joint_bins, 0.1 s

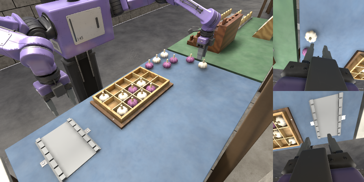R joints 156 58 21 113 -39 -87 56, 452 -340 173, 0 0 -100, 1 -100 0, 60. L joints 111 49 49 66 -40 -88 36, 595 424 94, -1 0 -100, 2 -100 0, 32. Torso joints 710. Base. Camera 933 -426 582, -55 51 -66, 71 70 -5

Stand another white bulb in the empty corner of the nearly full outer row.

128 128 128 128 128 128 128 163 125 127 128 121 130 128 122 87 128 128 128 128
